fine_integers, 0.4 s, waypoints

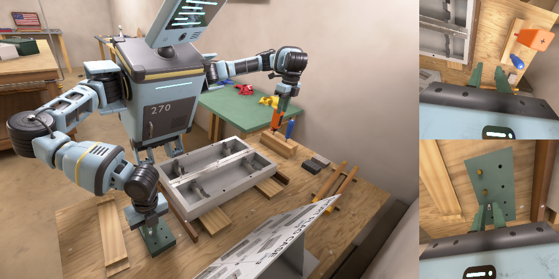R 519 -295 46, 0 0 -100, 1 100 0, 17. L 437 377 273, 0 -1 -100, -1 100 -1, 28. Base. Camera 918 -407 643, -66 53 -54, 59 80 6
51857,-29517,4604,136,31382,40,1691,43678,37733,27258,-136,31396,-199,2825,0,0,0

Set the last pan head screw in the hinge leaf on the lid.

51855,-29517,4304,140,31370,45,1692,43667,37738,27267,-137,31395,-199,2825,3,10,0
